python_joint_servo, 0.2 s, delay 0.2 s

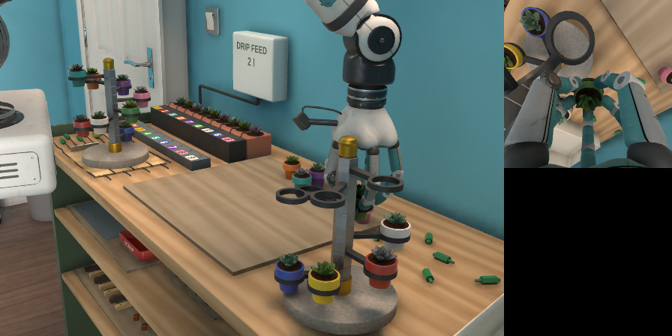R joints 9 39 95 1 46 -16, 625 -88 156, -1 1 -100, 99 10 0, 40, tips 0 -27 147, 27 -9 147, 17 23 147, -16 23 146, -26 -8 146. Torso joints 804. Camera 160 -844 504, 33 89 -33, 94 -35 0
arm.servo_j([0.161, 0.683, 1.652, 0.016, 0.811, -0.275])
arm.gripper.move(0.040)
arm.move_thumb(0.000, -0.027, 0.147)
arm.move_index(0.027, -0.009, 0.147)
arm.move_middle(0.017, 0.023, 0.147)
arm.move_ring(-0.016, 0.023, 0.146)
arm.move_little(-0.026, -0.008, 0.146)
torso.move(0.804)

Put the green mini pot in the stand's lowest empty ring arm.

arm.servo_j([0.161, 0.685, 1.653, 0.016, 0.809, -0.276])
arm.gripper.move(0.043)
arm.move_thumb(0.000, -0.029, 0.147)
arm.move_index(0.029, -0.009, 0.147)
arm.move_middle(0.018, 0.025, 0.147)
arm.move_ring(-0.017, 0.024, 0.147)
arm.move_little(-0.028, -0.009, 0.146)
